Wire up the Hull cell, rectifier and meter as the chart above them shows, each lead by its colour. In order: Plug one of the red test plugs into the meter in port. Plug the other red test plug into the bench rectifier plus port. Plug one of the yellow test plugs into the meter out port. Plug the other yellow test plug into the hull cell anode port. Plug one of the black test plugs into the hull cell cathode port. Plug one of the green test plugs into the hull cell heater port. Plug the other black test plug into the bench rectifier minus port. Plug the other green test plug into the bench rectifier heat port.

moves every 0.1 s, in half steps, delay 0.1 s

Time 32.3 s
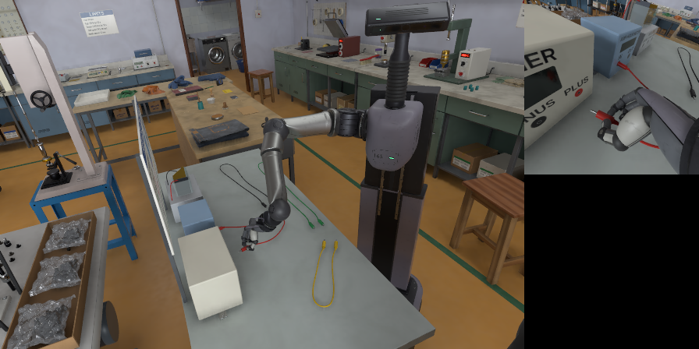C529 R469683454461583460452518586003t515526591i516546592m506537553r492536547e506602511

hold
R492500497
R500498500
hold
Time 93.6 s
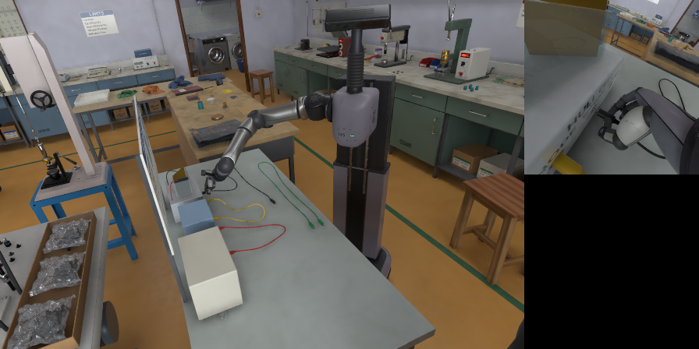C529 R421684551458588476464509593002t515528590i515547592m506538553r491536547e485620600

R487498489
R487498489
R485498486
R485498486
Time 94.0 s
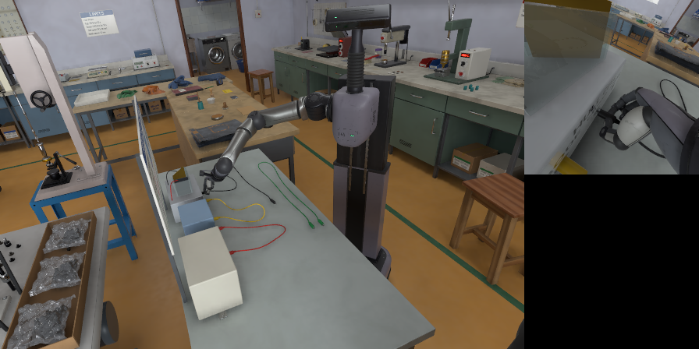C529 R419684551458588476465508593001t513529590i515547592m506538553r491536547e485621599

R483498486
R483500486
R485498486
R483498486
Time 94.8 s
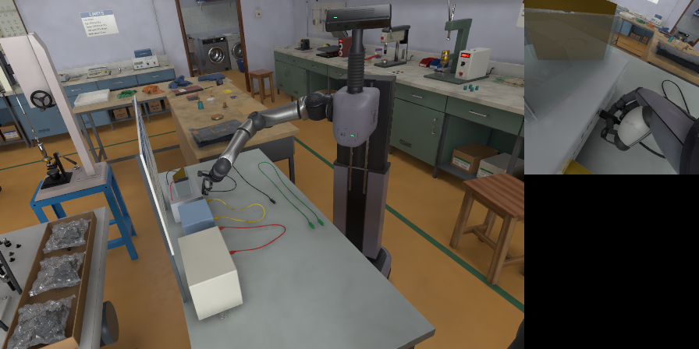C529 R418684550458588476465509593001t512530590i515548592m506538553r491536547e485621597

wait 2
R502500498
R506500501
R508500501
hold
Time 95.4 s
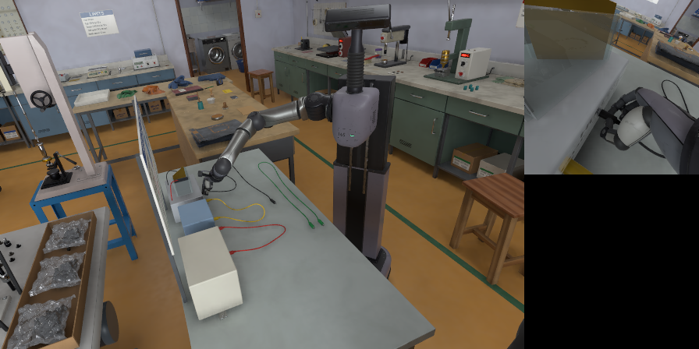C529 R418684550458588476465509593001t512529590i515547592m506538553r491536547e484621598

Rt503518488i504481486
Rt502514492i503485490m500500499
Rt503516490i504483488
Rt503518489i504481486
Rt502510495i502490494
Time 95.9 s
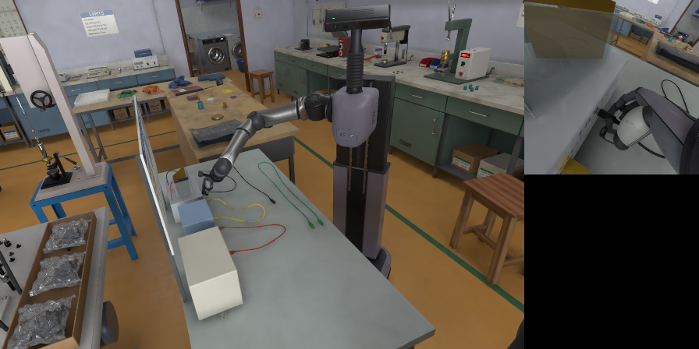C529 R418684550458588476465508593001t513529590i516547592m506538552r491536547e485621598

R506498501t500501500i501500500m500500501
R506496501t500498500i500501500
R506494503t500497500i499502500
R510490505t499496499i499503499
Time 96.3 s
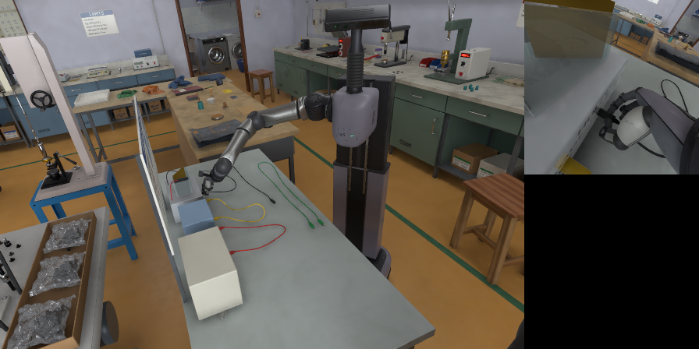C529 R419684550458588476465508593003t514528591i517549593m506538552r491536547e485620598

R515480508t500492501i499509499m500499502r500499502
R532474505500494500500t500493500i498508499m500500505r500498505
R552470500500482502500t501497500m500500505r501498506
R580472486502470502500m500500505r501499505
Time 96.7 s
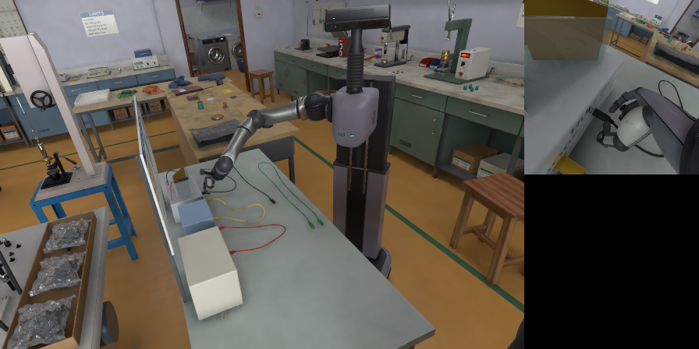C529 R421682551458588476464508593013t513521591i515556592m506537555r491535548e485619601

R608476471502458502500m500500505r500500504
R628480455502452502500m500499504r500500503
R637484442500448504500
R642488435500448504500
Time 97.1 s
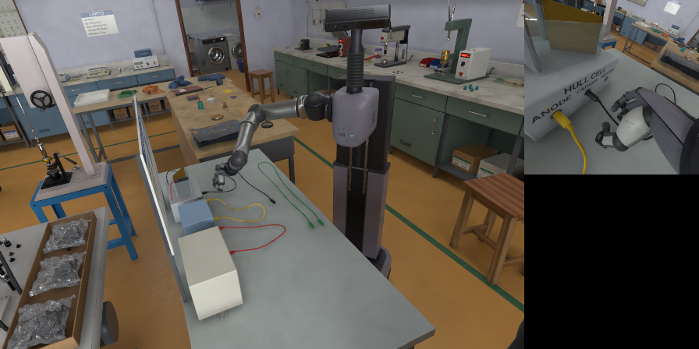C529 R436678547463587469446507584014t514521590i514558592m506537561r491534554e486615609

R642490431500446504500
R640494429500446502500
R639496424500446502500e496524479
R635498420498448502500e494532463
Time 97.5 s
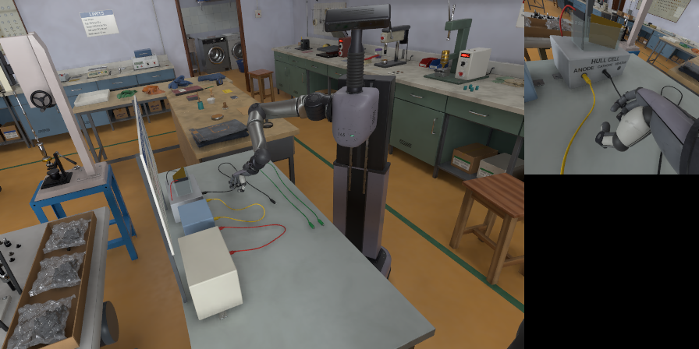C529 R459676536472586458423505564014t514521590i514558592m506536562r492534555e487615610

R632500416498448504500
R628500409498448504500
R627502401498446504500
R630504399498446502500
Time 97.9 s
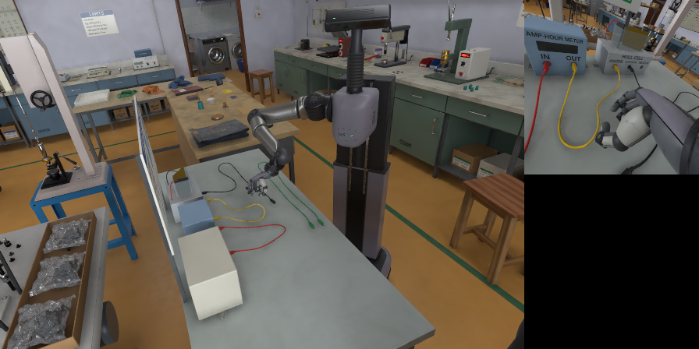C529 R481676522483586451408504538014t514521590i514558592m506536562r492534555e485621602

R633506402498446502500e504544410
R634508412496448504500
R635512424496448502500
R627516437496446502500
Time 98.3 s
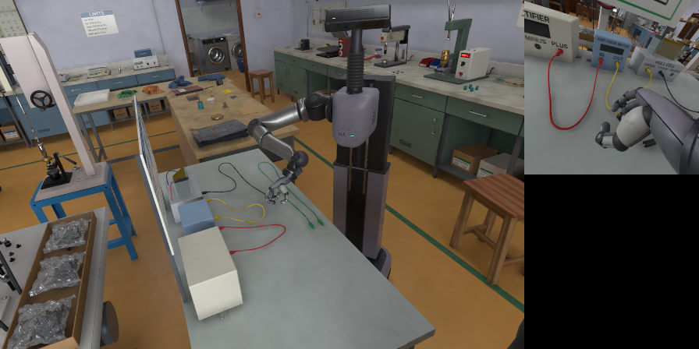C529 R506677504499585447400502505014t514521590i514558592m506536562r492534555e486629584

R614516452496446502500
R592520468496450502500e511520473
R568522481496458502500
R545522491498468500500
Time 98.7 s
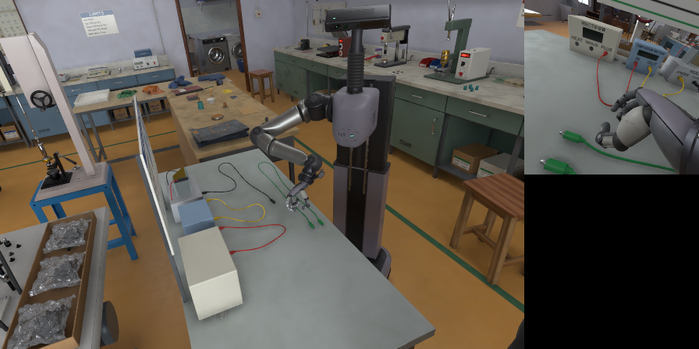C529 R523680497512584447402501479014t514521590i514558592m506536562r492534555e488632577

R525514497498482500500
hold
hold
hold
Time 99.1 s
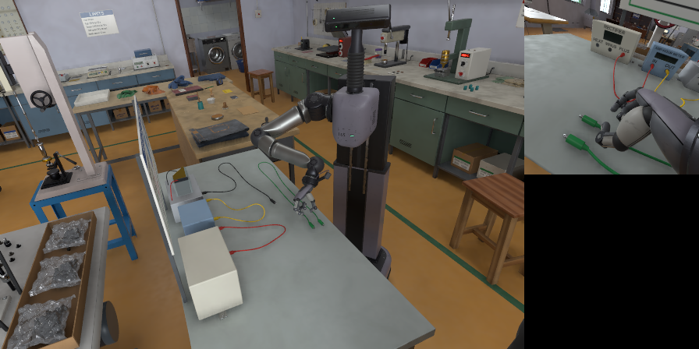C529 R528683496519583448406500466014t514521590i514558592m506536562r492534555e488633577

R505520487
R509540475
R512554467500500502500
R512550467
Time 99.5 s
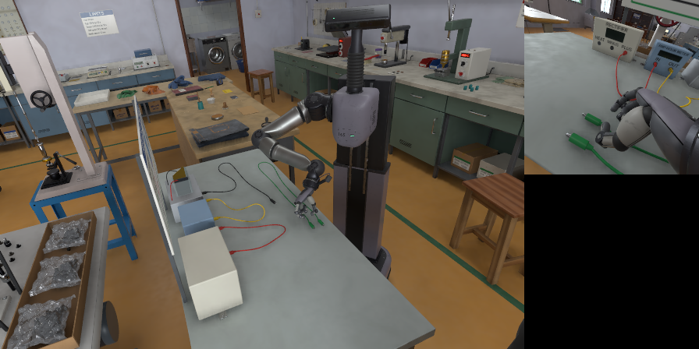C529 R529688493519583448406500465014t514521590i514558592m506536562r492534555e490636574

R511538477
R508524485
hold
hold
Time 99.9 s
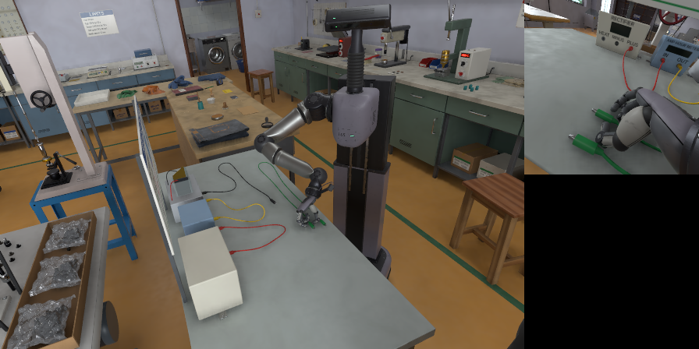C529 R530693490519583448406500465014t514521590i514558592m506536562r492534555e492638571

hold
Rt500504500i500496500
Rt500505500i500495500
hold
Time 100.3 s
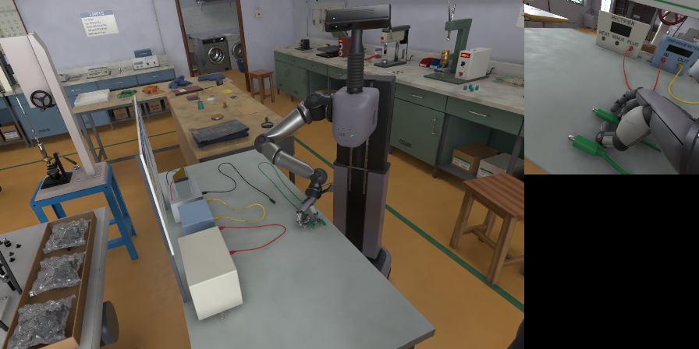C529 R530693489519583448406500465011t514523590i514556592m506536562r492534555e492638571

Ri500495500
Ri501495500
R502500498t500501500i501495500
Rt500502500i501495500
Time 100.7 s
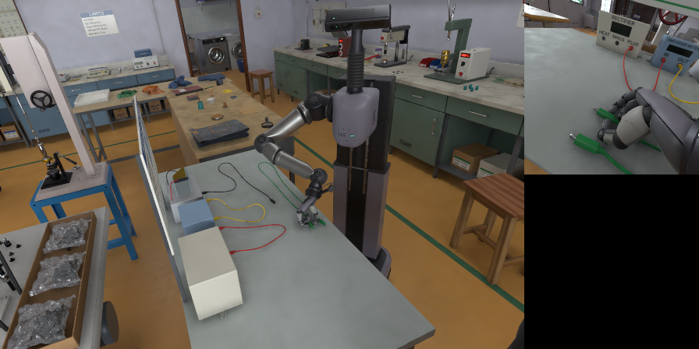C529 R530693489519583448406500465005t514526590i515550592m506536562r492534555e492638571

Rt500498500i500495500
Rt500503499i500496498
Rt501508496i501493495m500500498r500500498
Rt501513494i502490493m500500497
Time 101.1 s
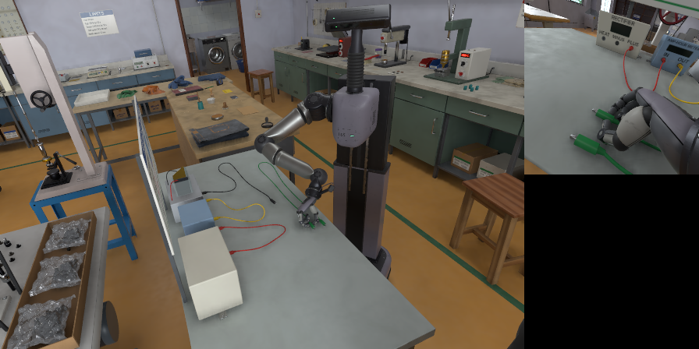C529 R530693489519583448406500465004t514526590i515547592m506536562r492534555e492638570

R502492500t501508496i501494496r500500497
R500484502500502500500t501504498i500497498m500500497
R489468511500510500500m500500497r500500498e495496513
R473456525500520500500r500500498
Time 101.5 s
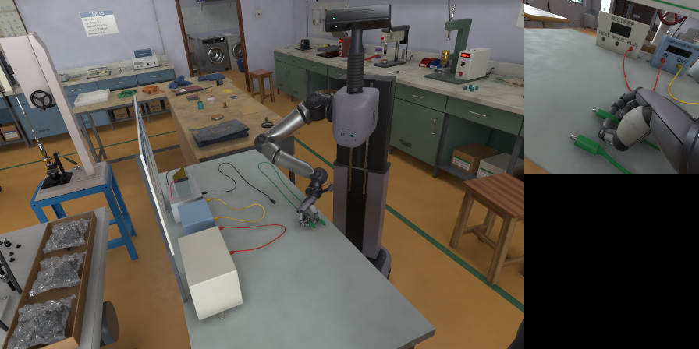C529 R530692489519583448406500466002t514527589i516547591m506536558r492534552e492638570

R449450547502532500500t501504499m500500497r500500498
R423452562502538498500t501506499i501495498r500500498
R400458570502544498500t501506498i501494498m500500498r500500498
R384466568500544498500t501508497i502493497m500501498r500501498
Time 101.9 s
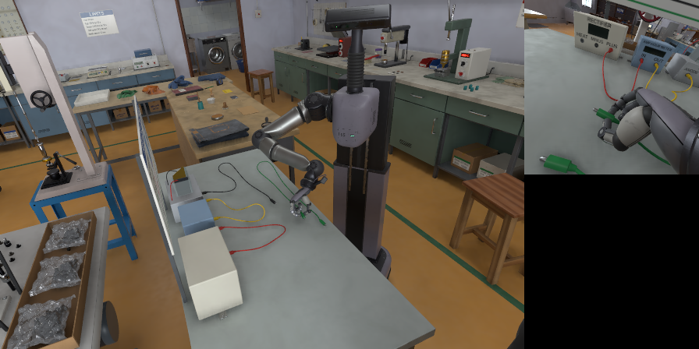C529 R521684497510583446402501483002t515527590i515547591m506537555r492534550e489635576

R376472567500546500500t501509496i502492496r500501498e481460584
R370478568500546500500t501508497i501493496e487458587
R369482578502546498500t500505498i499495497m500501499r500501499e494458590
R370484589502546498500t501505498r500501499
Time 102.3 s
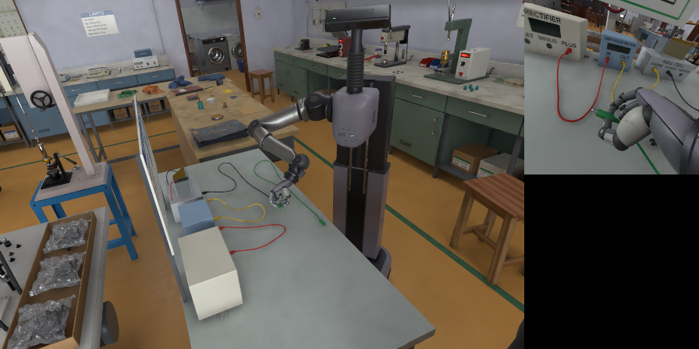C529 R500680508497583445400502509002t515528590i516547592m506537553r492535548e486628590

R376486603500546498500
R385488612500544500500
R396490622500546500500
R406492627500546498500
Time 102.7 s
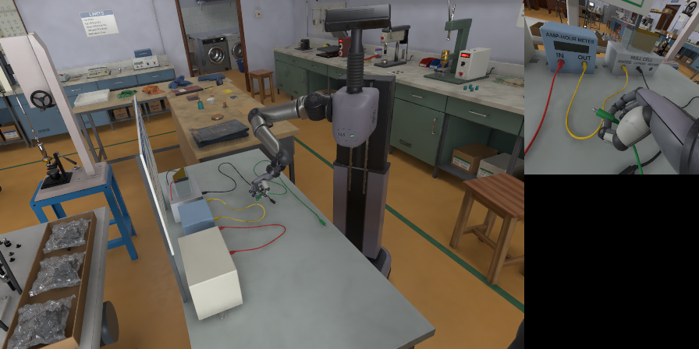C529 R479678525484584448406503533003t515527590i515547591m506538553r492536547e486619606

R410494625500546498500
R411496619500546498500
R404498610500546500500
R397502602502544500500
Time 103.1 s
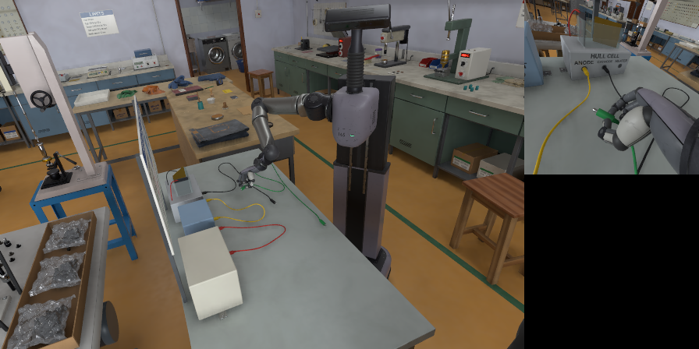C529 R463677546472584453418505557003t515527590i515547591m506538553r492536547e491611620

R388504590500544498500
R381508582500544498500
R374510571500546498500t500506497i501494497
R373514561500546500500t501508496i502493496
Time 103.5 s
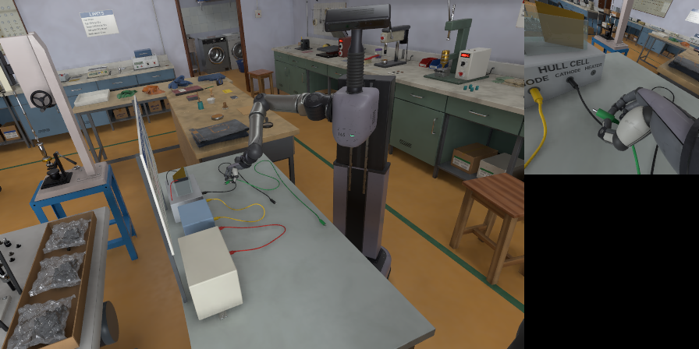C529 R441679563461584463437506578003t515527590i515547591m506538553r492536547e493608625

R381516543500546500500t501509496i502492496
R397520527498544500500t501510496i502491495
R417520509498540500500t501511495i501489494
R438518499500532500500t502512494i501488493e478532441
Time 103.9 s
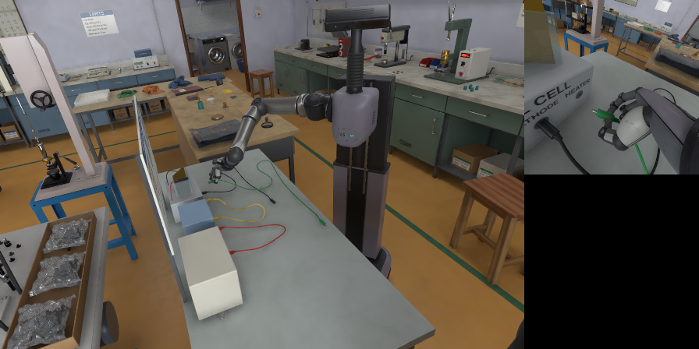C529 R423682569454584473459507591002t514528590i518547592m506538553r492536547e489612617

R464510494500520500500e486524460
R484506496t503514493
R498500498500504500500t502512494i502489494
Rt501508497i501493497
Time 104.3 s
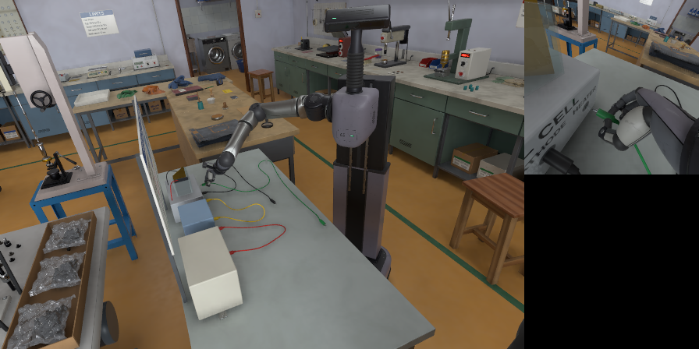C529 R418684569452585477467507594002t514528590i515547592m506538553r492536547e487615612

R502498500t501506497i501494497
hold
hold
R498500498502502498500
